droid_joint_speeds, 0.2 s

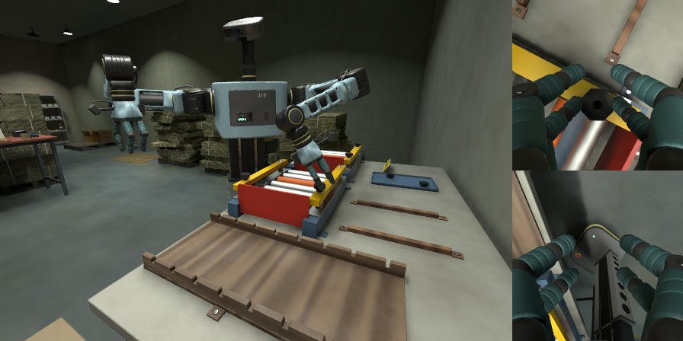R joints 81 100 -64 122 -79 103 -16, 332 -420 260, 0 0 -100, -78 -63 0, 39, tips 19 -28 131, 19 28 131, -19 28 131, -19 -28 131. L joints 101 22 -112 99 -97 97 61, 468 149 142, 13 49 -86, 96 -26 0, 22, tips 19 19 131, 19 -19 131, -19 -22 132, -19 22 132. Torso joints 809. Base. Camera 1086 -191 379, -94 19 -28, 20 98 -3

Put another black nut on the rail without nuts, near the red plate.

[0.00, 0.00, 0.00, 0.00, 0.00, 0.00, 0.00, 0.65, 0.000, 0.000, 0.000, 0.000, 0.000, 0.000, 0.000, 0.000, 0.000, 0.000, 0.000, 0.000, -0.01, -0.01, -0.01, -0.01, -0.01, -0.01, 0.00, 0.75, 0.000, 0.022, 0.002, 0.000, -0.018, 0.002, 0.000, -0.020, 0.005, 0.000, 0.014, 0.005, 0.000, 0.000, 0.000, 0.00]
